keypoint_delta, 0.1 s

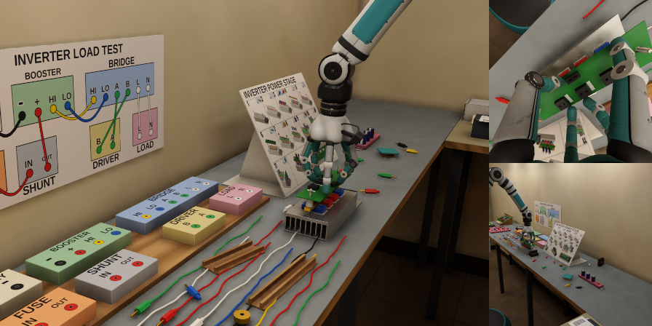R 215 419 1251, 1 100 0, -89 1 46, 49, tips 0 -32 147, 92 -30 144, 16 28 147, -17 28 146, -89 -29 145. Base. Camera 523, 1 30 95, 100 -5 0

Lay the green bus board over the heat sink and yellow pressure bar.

R500500500504500498496500502t500497499i513496492m504500499r496501500l487496492 B500500500
